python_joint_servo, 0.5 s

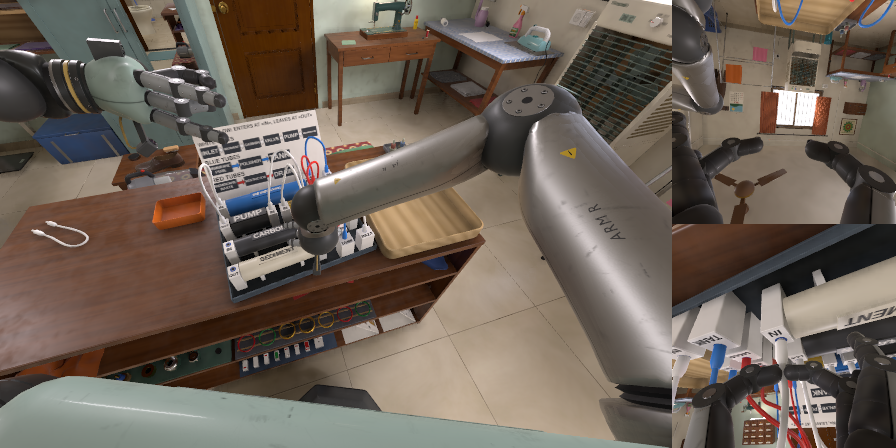R joints 101 -4 -117 102 -63 -33 95, 540 101 930, 61 14 -78, -19 98 3, 0, tips 0 -11 126, 23 77 145, 0 7 127, -23 86 142. L joints 111 93 -91 124 -23 32 7, 503 227 1314, 48 -86 -18, 87 49 -1, 42, tips 0 31 129, 23 -102 129, 0 -29 131, -23 -98 133. Torso joints 754. Base. Head 6 50. Camera 126 9 1476, 63 6 -77, 10 -100 0
right.servo_j([1.762, -0.075, -2.034, 1.777, -1.092, -0.582, 1.659])
right.gripper.move(0.000)
right.move_thumb(0.000, -0.011, 0.126)
right.move_index(0.023, 0.077, 0.145)
right.move_middle(0.000, 0.007, 0.127)
right.move_ring(-0.023, 0.086, 0.142)
left.servo_j([1.939, 1.617, -1.582, 2.171, -0.406, 0.556, 0.119])
left.gripper.move(0.042)
left.move_thumb(0.000, 0.031, 0.129)
left.move_index(0.023, -0.102, 0.129)
left.move_middle(0.000, -0.029, 0.131)
left.move_ring(-0.023, -0.098, 0.133)
torso.move(0.754)
base.move(0.000, 0.000, 0.000)
head.move(0.097, 0.881)

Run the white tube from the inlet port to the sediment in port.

right.servo_j([1.726, -0.084, -2.064, 1.736, -1.052, -0.586, 1.621])
right.move_thumb(0.000, -0.006, 0.126)
right.move_index(0.023, 0.081, 0.144)
right.move_middle(0.000, -0.003, 0.125)
right.move_ring(-0.023, 0.090, 0.139)
left.servo_j([1.938, 1.609, -1.583, 2.158, -0.407, 0.560, 0.119])
left.move_index(0.023, -0.103, 0.129)
left.move_middle(0.000, -0.029, 0.130)
left.move_ring(-0.023, -0.102, 0.129)
torso.move(0.752)
